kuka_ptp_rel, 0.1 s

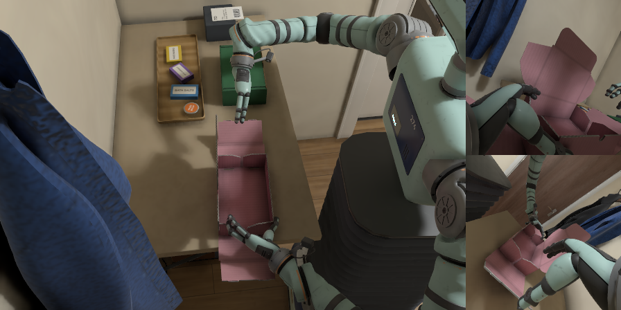R joints 29 56 -16 106 127 -85 -33, 435 -207 1004, 14 25 -96, 3 97 26, 81, tips 13 -10 103, 18 89 104, 3 89 105. L joints 14 50 -46 109 46 10 62, 408 88 922, 10 -97 -23, -98 -5 -20, 81, tips 16 20 98, 18 -99 99, 4 -98 100. Torso joints 298. Base. Camera 457 596 1881, 0 -59 -80, -100 1 -1

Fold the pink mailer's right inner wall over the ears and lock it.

R: PTP_REL {A1 -1.15, A2 -0.06, A3 1.10, A4 -2.00, A5 2.13, A6 -0.94, A7 -3.14}
R: GRIP(71.5)
R: SET_thumb({thumb_x 0.2, thumb_y 4.7, thumb_z -0.1})
R: SET_index({index_x 0.2, index_y -5.9, index_z 0.0})
R: SET_middle({middle_x 0.0, middle_y -5.1, middle_z 0.2})
L: PTP_REL {A1 -0.01, A2 -0.03, A3 0.02, A4 0.01, A5 0.01, A6 -0.05, A7 -0.01}
